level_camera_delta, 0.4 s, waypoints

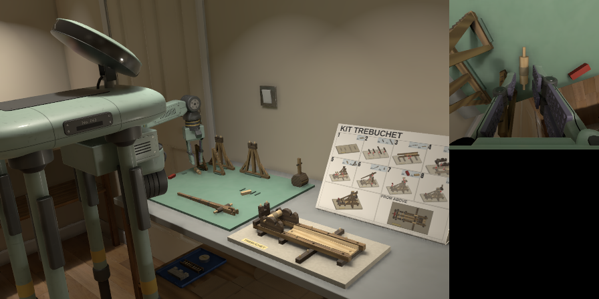R -170 561 1831, 0 100 0, -93 0 -36, 27. Base. Camera 1454, -2 28 96, 100 8 0

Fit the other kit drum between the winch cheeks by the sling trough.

R501540499 B500500500
